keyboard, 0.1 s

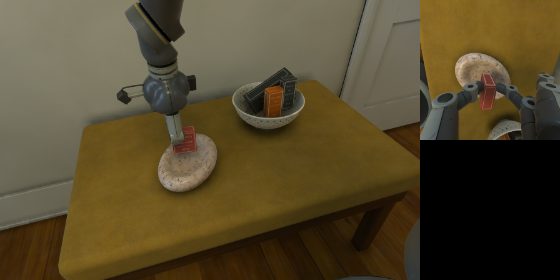R -122 404 530, -6 99 16, -28 -17 94, 22, tips 0 -25 175, 30 105 172, 0 21 177, -30 94 177. Camera 543, -5 64 77, 100 7 0

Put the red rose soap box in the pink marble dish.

> a1 j1 x15
